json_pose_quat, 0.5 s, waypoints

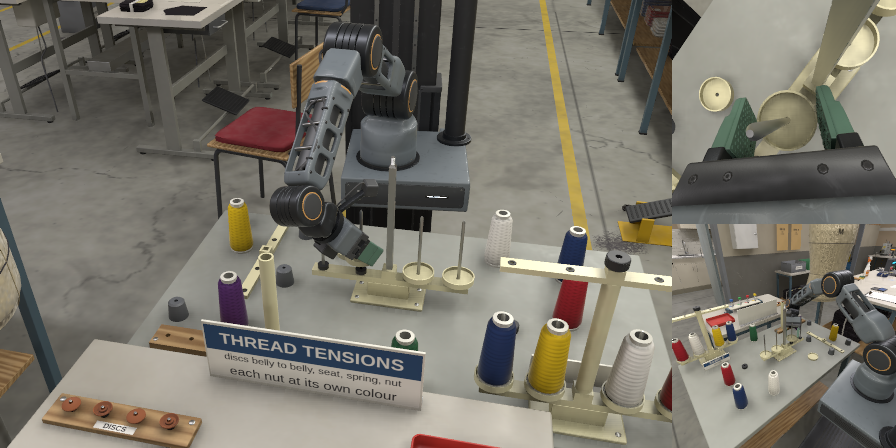R 504 -25 890, -45 55 -70, 78 63 0, 59. Camera 1496 58 1566, -84 -11 -53, -12 99 -2
{"arm": {"position": [0.504, -0.025, 0.890], "rotation": [0.349, -0.398, -0.832, -0.164], "gripper": 0.059}}

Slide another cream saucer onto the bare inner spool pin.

{"arm": {"position": [0.504, -0.025, 0.865], "rotation": [0.347, -0.399, -0.832, -0.164], "gripper": 0.074}}
